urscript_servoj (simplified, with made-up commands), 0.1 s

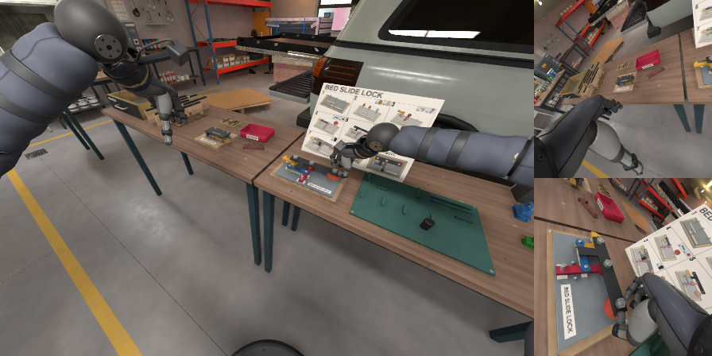R joints 111 54 -120 95 79 -46 39, 625 -294 38, 0 1 -100, 99 14 0, 13, tips 17 28 106, 17 67 108, 7 44 74, -10 40 66, -22 39 60. L joints 98 42 -63 97 70 -99 49, 576 198 248, 0 0 -100, -100 0 0, 96, tips 15 12 123, 21 -106 124, 4 -106 125, -13 -107 122, -28 -104 102. Torso joints 621. Base. Camera 136 -8 452, 75 -4 -66, -6 -100 0
right: servoj([1.9451, 0.9510, -2.0897, 1.6523, 1.3783, -0.7996, 0.6797])
right: rq_move(222)
right: set_thumb([0.017, 0.028, 0.106])
right: set_index([0.017, 0.067, 0.108])
right: set_middle([0.007, 0.044, 0.074])
right: set_ring([-0.010, 0.040, 0.066])
right: set_little([-0.022, 0.039, 0.060])
left: servoj([1.7191, 0.7396, -1.1022, 1.7016, 1.2250, -1.7264, 0.8487])
left: rq_move(0)
left: set_thumb([0.015, 0.012, 0.123])
left: set_index([0.021, -0.106, 0.124])
left: set_middle([0.004, -0.106, 0.125])
left: set_ring([-0.013, -0.107, 0.122])
left: set_little([-0.028, -0.104, 0.102])
set_torso([0.621])
set_base([0.000, 0.000, 0.0000])

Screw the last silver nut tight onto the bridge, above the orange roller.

right: servoj([1.9399, 0.9408, -2.0869, 1.6449, 1.3767, -0.7984, 0.6888])
right: rq_move(221)
right: set_thumb([0.018, 0.028, 0.106])
right: set_index([0.016, 0.067, 0.108])
right: set_ring([-0.010, 0.040, 0.065])
left: servoj([1.7174, 0.7455, -1.1006, 1.7044, 1.2260, -1.7266, 0.8460])
set_base([0.000, 0.000, 0.0012])
